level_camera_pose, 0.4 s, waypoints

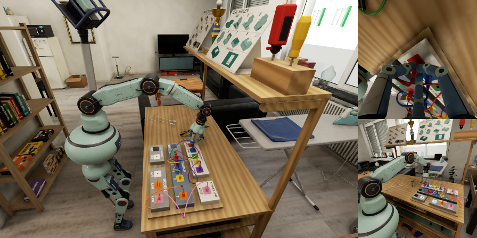R 94 686 887, -27 96 -2, 50 12 -86, 4, tips 0 -13 145, 4 2 142, -9 10 145. Base. Camera 1580, 0 50 87, 100 0 0
R523672472473596498550512414004t500500500i500500500m500500500 B500500500

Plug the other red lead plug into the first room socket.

R524673472472596498550513414014t500522486i481489484m524481480
